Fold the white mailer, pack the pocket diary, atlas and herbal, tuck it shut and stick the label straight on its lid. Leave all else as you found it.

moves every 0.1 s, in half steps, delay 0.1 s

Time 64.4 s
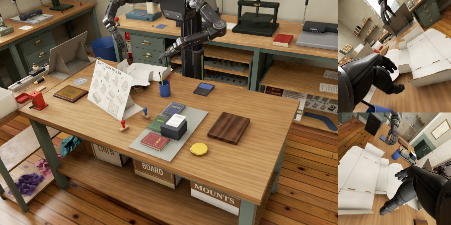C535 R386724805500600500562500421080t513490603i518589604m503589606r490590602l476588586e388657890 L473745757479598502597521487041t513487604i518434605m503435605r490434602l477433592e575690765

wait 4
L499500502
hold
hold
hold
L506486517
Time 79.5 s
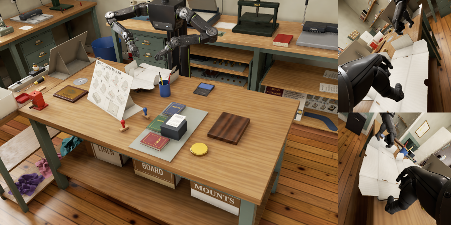C535 R412760827508598484544482412028t513511590i513567592m505536562r492534555l482533550e357700913 L463760801483599497597517514028t513489590i513433591m505464563r492467555l482467550e568717811

L502486499
hold
hold
hold
R516516504501494502500 L497522482499508496500
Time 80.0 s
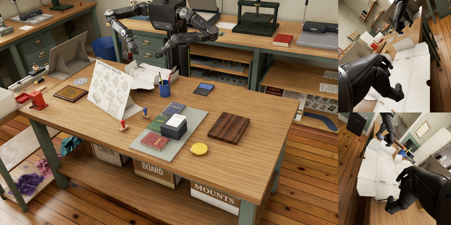C535 R412758827508598485544483412028t513511590i513567592m505536562r492534555l482533550e357699913 L463758800483599498598517514028t513489590i513433591m505464563r492467555l482467550e568716810

R528536505503490503500 L494546460499516490500
R535570505505488503500e509532464 L491574432500526484500
R533596506505490503500e513548463 L488592416501534479500
R527610507502492501500e515560471 L486600408501536479500
R520610507e517564477 L488600414499536480500
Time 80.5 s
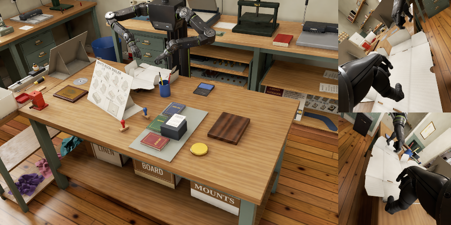C535 R417771827507599488550486415028t513511590i513567592m505536562r492534555l482533550e359705908 L462771788493600500600507498028t513489590i513433591m505464563r492467555l482467550e559722807

R512594507500496500500e516556483 L492590438498526486500
R510574506 L495576464497516490500
R512548499 L498554486
R521526492 L501534496
R527512485 L502518499
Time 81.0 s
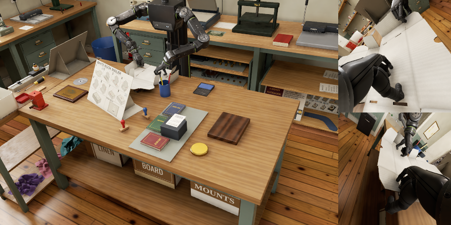C535 R420785827508599488552486416028t513511590i513567591m505536562r492534555l482533550e361714905 L461785779500600500599500486028t513489590i513433591m505464563r492467555l482467550e549728805

R529504484 L502514499
R525488483 L500516500
R521470484i500501500
R519450478501504502500i500501500 Li499500501
R522438472500510500500
